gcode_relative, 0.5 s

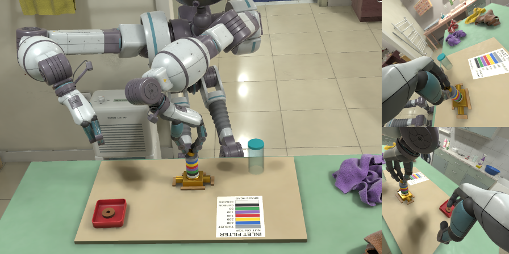R 734 -469 202, -3 23 -97, 98 18 1, 30, tips 24 24 133, 25 93 135, 8 54 93. L 804 -193 154, -1 1 -100, 9 -100 -1, 10, tips 21 -43 152, 33 -72 153, 9 -73 154. Camera 2145 -396 1103, -83 13 -54, 20 98 -8

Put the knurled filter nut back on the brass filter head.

T1 G91 G1 X-0.1 Y0.0 Z0.0 A0.0 B0.0 C0.0 S29.7
T2 G91 G1 X-0.6 Y0.5 Z1.1 A-0.3 B-0.4 C-1.4 S12.8
T2 M100 (thumb) -1.6 9.7 2.1
T2 M100 (index) -0.5 -2.3 -0.1
T2 M100 (middle) 0.3 -7.5 2.7
